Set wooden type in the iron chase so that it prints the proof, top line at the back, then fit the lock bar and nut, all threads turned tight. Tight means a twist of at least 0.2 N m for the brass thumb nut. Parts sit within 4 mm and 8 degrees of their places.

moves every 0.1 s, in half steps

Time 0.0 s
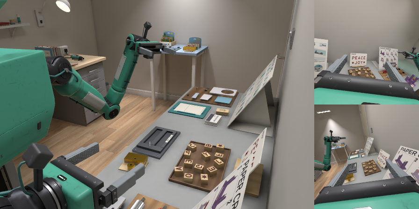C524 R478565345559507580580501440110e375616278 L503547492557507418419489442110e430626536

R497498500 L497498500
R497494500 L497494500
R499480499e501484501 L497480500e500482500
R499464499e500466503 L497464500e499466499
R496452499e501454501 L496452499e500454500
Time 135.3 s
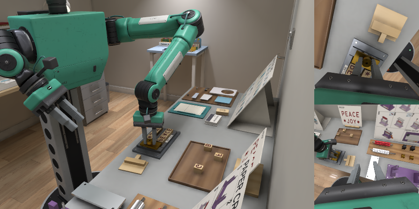C524 R443572392564576495492500400038e319521371 L487628453500600500404500529024e533522516

L497500503500610500500e497496494
L497500503500610500500
L497500503499612499500
L496500504499612499500e497494494
L496500504499612499500
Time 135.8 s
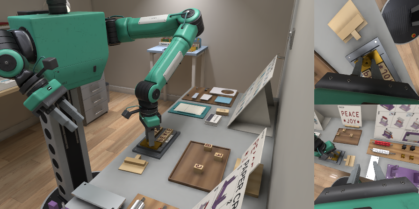C524 R443572392564576495492500400038e319521371 L487628453500600500475500597024e532521516

L496500504500612500500
L496500504500612500500e497494494
L496500504500612500500
L495500506499612499500
L496500507499612499500
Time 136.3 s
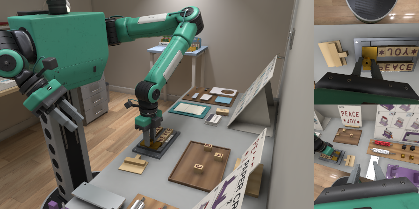C524 R443572392564576495492500400038e318521371 L487628452500600500570500571024e532519515

L496500507500612500500e497496494
L496500507501610499500e495494490
L496500507501610499500e498494496
L498500509501612499500e497496494
L499500507501592499500
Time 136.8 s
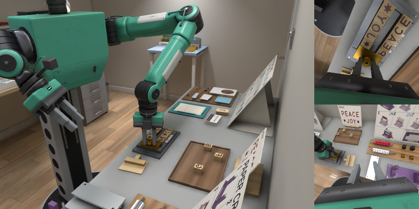C524 R443572392564576495492500400038e319521371 L487628452500600499597500477024e531518514

L499500507501548499500
hold
hold
L500498503500500500500
hold
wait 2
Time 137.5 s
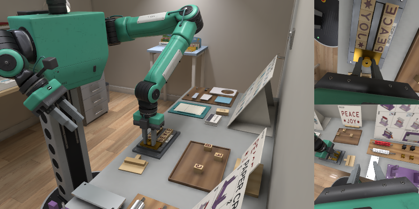C524 R443572392564576495492500400038e319521371 L487628452499600500590500457024e531518514

hold
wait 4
L500498503500500500512
hold
hold
hold
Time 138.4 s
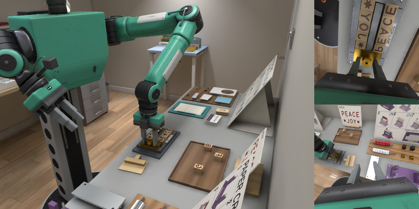C524 R443572392564576495492500400038e319521371 L487628452499600500590501457036e531518514

L500500503501476499500
L497500506501432499500
L497498506500400500500
L500498506500390500500e500502500
L502498504500390500500
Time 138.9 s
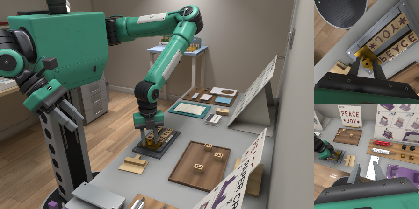C524 R443572392564576495492500400038e319521371 L487628453500600500596500529036e531518514

L499498501499390501500
L499500501499390501500
L500500503500390500500e501504501
L500498503500388500500
L499498501500388500500
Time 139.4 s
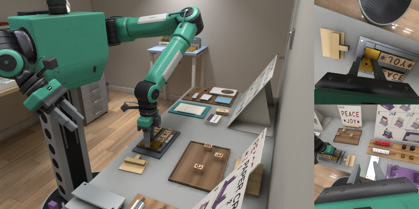C524 R443572392564576495492500400038e319521371 L487628453500600500524500597036e532520515

L499498504500390500500e503508503
L500500506500390500500
L500500503499390501500e500504500
L499498501499390501500
L499496501500390500500
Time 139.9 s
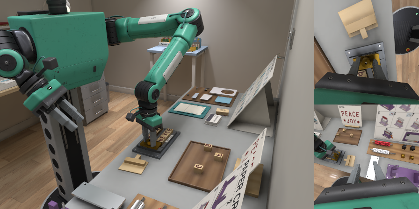C524 R443572392564576495492500400038e319521371 L486628453500600500430499571036e532521515

L500498503500388500500
L500500503500388500500e501506501
L500500503500390500500
L499498501500390500500
L499498501500390500500e501510501
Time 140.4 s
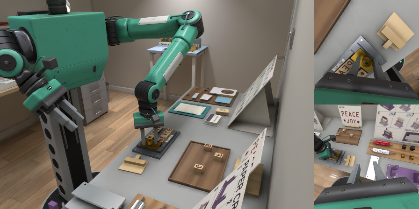C524 R443572392564576495492500400038e319521371 L486628453499600501403500476036e533523517

L500500503500390500500
L500498503500390500500
L500498503500390500500e503506506
L500498503500390500500
L500498503500388500500
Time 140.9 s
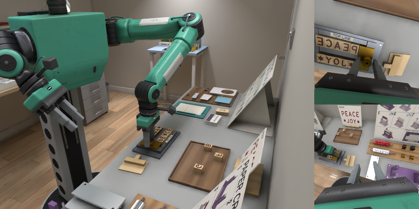C524 R443572392564576495492500400038e319521371 L487628453500600500470500405036e534525518

L500498503500388500500e501506501
L499500504500390500500
L499500501500390500500
L499500501500414500500
L500498503500458500500
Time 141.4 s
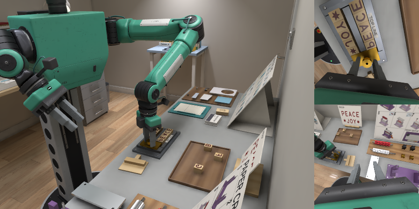C524 R443572392564576495492500400038e319520371 L487628453500600500556500417036e534528519

hold
hold
L499498501500500500464
hold
hold
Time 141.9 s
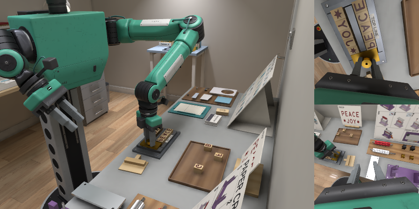C524 R443572392564576495492500400038e319521371 L487628453500600500557500418026e534528519

hold
L497498503499526499500e498492496
L497498503499570499500
L496498504500600500500
L496498504500610500500e498488496
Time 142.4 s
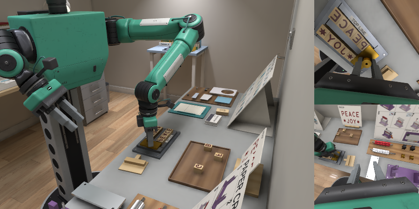C524 R443572392564576495492500400038e319521371 L487628453500600500508500400025e534527519

L497498506500612500500
L497498506500612500500
L497498506500612500500e497494494
L497498506500612500500
L497498506500612500500e497490494
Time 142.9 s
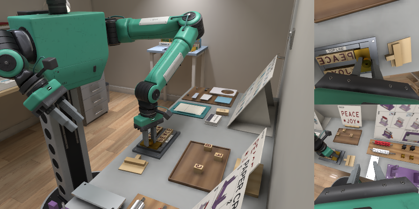C524 R443572392564576495492500400038e319521371 L487628453500600500419500441025e533524517

L497498506500612500500
L497498506500614500500
L497498506500614500500e497494494
L497498506499612499500
L499498507499612499500
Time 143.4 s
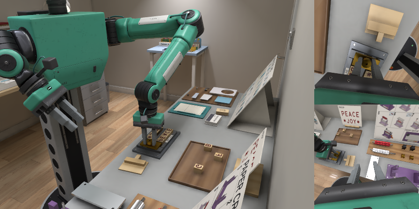C524 R443572392564576495492500400038e319521371 L487628453500600500408500539025e533522516

L499498507501612499500e497492494
L499498507501612499500
L499498507501612499500e497492494
L500498506500612500500
L500498506500612500500e497494494
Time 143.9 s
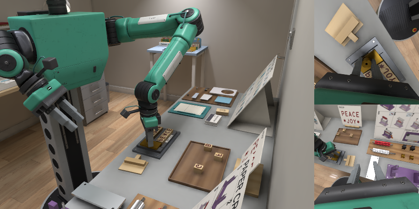C524 R443572392564576495492500400038e319521371 L487628453500600500486500599025e532521515

L500498506500612497500
L499498504500612497500
L499498504500612500500
L499498504500612500500e497494494
L499498504500612500500
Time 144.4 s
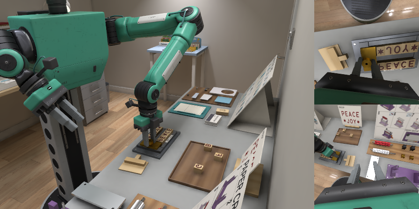C524 R443572392564576495492500400038e319521371 L487628453500600500578500563025e531519514

L499500504500612500500
L499500504500612500500
L499500504500612500500e495496493
L499500504500610497500
L499500504499586499500
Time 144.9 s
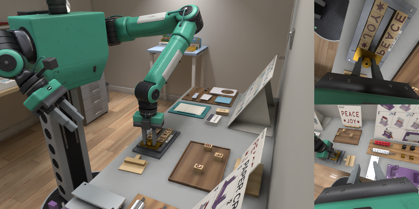C524 R443572392564576495492500400038e319521371 L487628453500600500594500467025e531518514

L497498503500542500500
L497498503500512500500
hold
hold
L497498503500498500510
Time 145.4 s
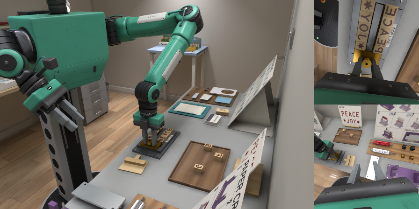C524 R443572392564576495492500400038e319521371 L487628453500600500590500457025e531518514

hold
hold
hold
L501500501500476500500
L500500503500432500500
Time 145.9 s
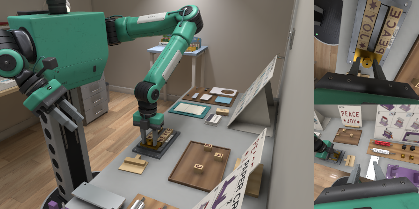C524 R443572392564576495492500400038e319521371 L487629453500600500595500470035e531518514

L500498503500400500500e501502501
L500498503500390500500
L500498503500388500500e501504501
L500498503499388501500
L500498503499388501500e500504500
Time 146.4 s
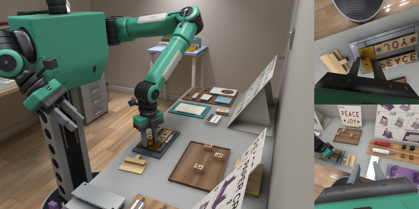C524 R443572392564576495492500400038e319521371 L487628453500600500575500566035e531519514

L500500503500388500500
L499498501500388500500
L497498503499388501500
L499498504499388501500e503506506
L500500503500388500500
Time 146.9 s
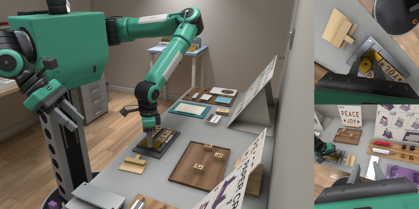C524 R443572392564576495492500400038e319521371 L487628453500600500481500598035e532520515

L500498503500390500500
L500498503500390500500e501506501
L500498503500388500500
L499498501500388500500
L500500503499388501500e503508506
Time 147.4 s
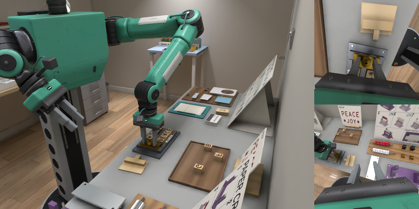C524 R443572392564576495492500400038e319521371 L487628453500600501406500534035e532522516

L500500503499388501500
L499498501500388500500
L499498501500390500500e501506501
L500500503500390500500
L500498503500388500500
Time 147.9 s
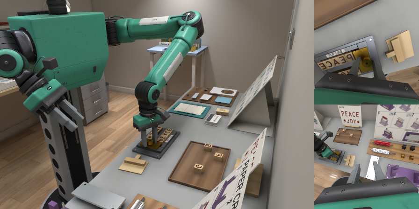C524 R443572392564576495492500400038e319521371 L487628453499600500423500436035e533524517

L500498503500412500500
L500498503500458500500
L499500504500490500500
hold
L499498501500500500464
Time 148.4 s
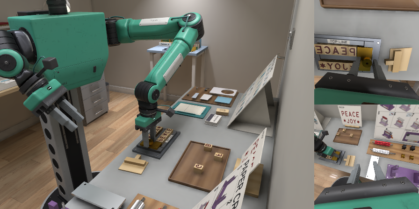C524 R443572392564576495492500400038e319521371 L487628453500600500445500417035e534525518

hold
L500498503
hold
L500498503500522500500e498494496
L500498503499560499500
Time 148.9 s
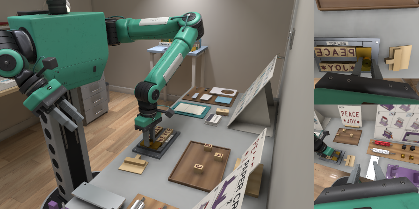C524 R443572392564576495492500400038e319521371 L486628453500600500435500424024e533525517

L500498503499588499500
L500498503499598499500e497492494
L500498503499600499500
L500498503499600499500
L500498503499598499500
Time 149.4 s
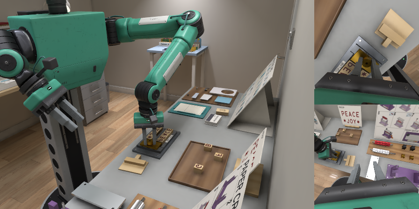C524 R443572392564576495492500400038e319521371 L487628453500600500400500504024e533523517

L499498501499598499500e497492494
L499498501499598499500
L497500503499598499500
L497500503499600499500e497496494
L497500503499600499500
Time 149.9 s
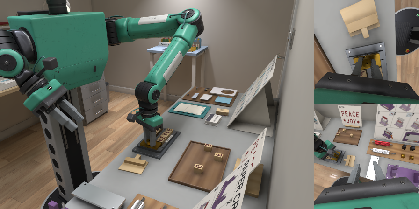C524 R443572392564576495492500400038e319521371 L487628453500600500443500582024e532521516

L497500503500598500500
L496500504500598500500e497494494
L496500504499578499500
L496498504500538500500
L496498504500510500500
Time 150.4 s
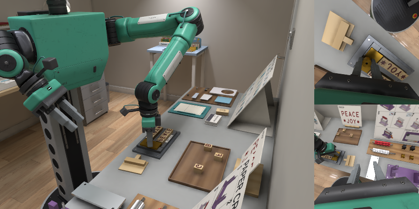C524 R443572392564576495492500400038e318521371 L487629453500600500501500600024e532520515

hold
hold
L496498504500520500500
L496498504500542500500
L496498504500552500500
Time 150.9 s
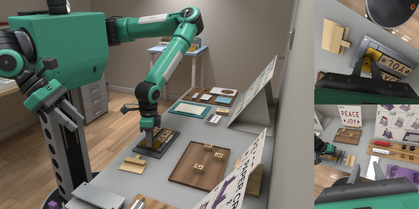C524 R443572392564576495492500400038e318521371 L487629453500600500522500598024e532520515

L496498504500554500500
L495498506500554500500e498498496
L495498506500554500500e498496496
L495498506500554500500e497498494
L496498507500550500500
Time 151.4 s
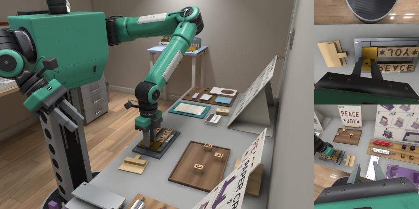C524 R443572392564576495492500400038e318521371 L487629452500600500566500575024e531519514

L496498507500538500500
L500498503500500500500
hold
hold
hold
hold
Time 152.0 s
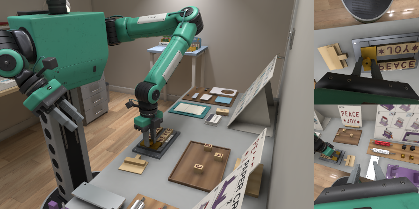C524 R443572392564576495492500400038e319521371 L487629452500600500569500572024e531519514

L499498504500500500500
L499498504500510500500
L499498504500520500500
L499498504500526500500
L499498504500528500500
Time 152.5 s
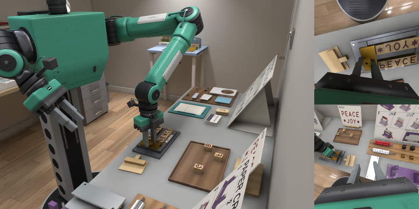C524 R443572392564576495492500400038e319521371 L487629452500600500578500562024e531519514

L499498504500518500500
L499498504500508500500
hold
hold
L500498503500502500516
hold
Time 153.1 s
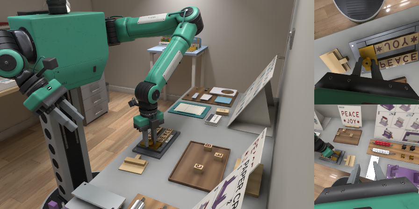C524 R443572392564576495492500400038e319521371 L487629452500600500581500558027e531519514

hold
hold
hold
hold
L499476504
L500452508500496500500e501468514
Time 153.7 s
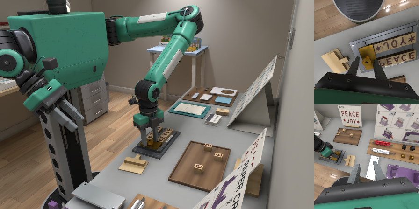C524 R443572392564576495492500400038e319521371 L487625453500600500582500558040e532518515

L505444524504476504500e506464529
L511452542509456511500e514474547
L517462556512436516500
L517472561514422521500
L519480560511418523500
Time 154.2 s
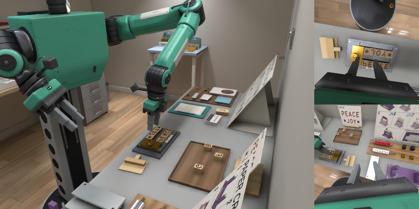C524 R443572392564576495492500400038e319521371 L491615465485599506541501591040e536512530

L517482556508416526500e521506597
L514484553504416528500
L513484552500416527500
L514484553496416526500e507542644
L515484552491416525500e495548652
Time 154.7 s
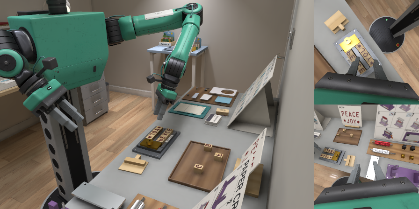C524 R443572392564576495492500400038e318521371 L495611478463592485464500593040e540517562

L516484554487416523500e479554664
L517482556484416521500
L517482559482422516500e446542661
L517480559482430514500e434540645
L515482552486448509500e437534618
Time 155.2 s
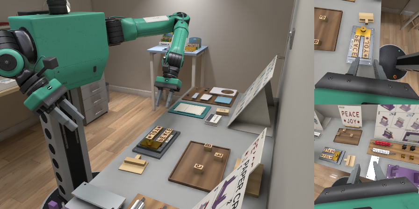C524 R443572392564576495492500400038e319521371 L500606493473581448411500546040e529529605

L513486542490466505500e447518579
L505494524496484502500
hold
L499500499500500500500
hold
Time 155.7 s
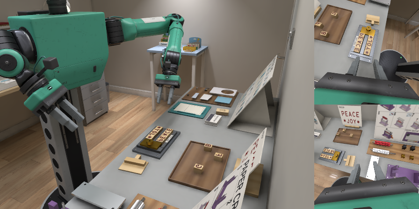C524 R444572392564577495492500400038e319521371 L502605497478579443407500536040e522531616

hold
L497498503
hold
hold
hold
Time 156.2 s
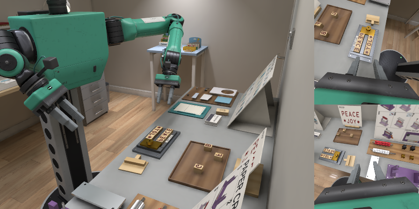C524 R443572392564576495492500400038e319521371 L502605497478579443407500537040e522531616

hold
L499498501
hold
hold
hold
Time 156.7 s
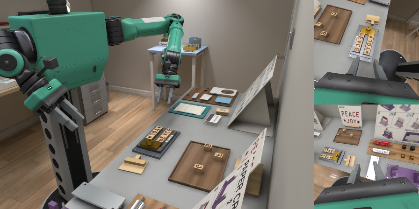C524 R443572392564576495492500400038e319521371 L502605497478579443407500537040e522531616

done
